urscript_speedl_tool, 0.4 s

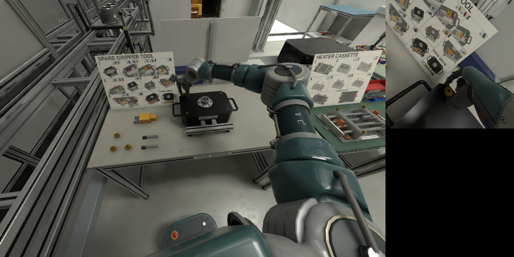R -48 465 609, -1 100 0, -47 -1 88, 13, tips 4 27 125, 27 66 126, 6 45 69, -10 41 62, -21 40 55. Base. Head -17 52. Camera 1422, 0 79 61, 100 0 0

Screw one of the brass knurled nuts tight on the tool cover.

speedl(in_tool([0.000, 0.000, 0.000, 0.00, 0.00, 0.00]), a=5)
rq_move(255)
set_thumb([0.024, 0.033, -0.004])
set_index([-0.018, -0.035, -0.010])
set_middle([0.000, 0.000, 0.000])
set_ring([0.000, 0.000, 0.000])
set_little([0.000, 0.000, 0.000])
set_base([0.000, 0.000, 0.000])
set_head([0.00, 0.00])
